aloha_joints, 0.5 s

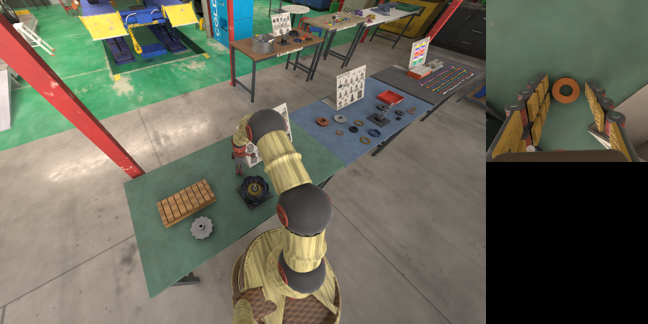R joints -3 27 42 76 0 35 -68, 630 28 21, 0 0 -100, 94 -34 0, 50. Torso joints 307. Base. Camera 50 172 929, 57 -16 -81, -27 -96 0
[-0.047, 0.470, 0.741, 1.323, -0.003, 0.603, -1.179, 0.38, 0.307, 0.000, 0.000, 0.000]

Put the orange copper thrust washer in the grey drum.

[-0.047, 0.470, 0.743, 1.325, -0.001, 0.600, -1.181, 0.25, 0.306, 0.000, 0.000, 0.000]
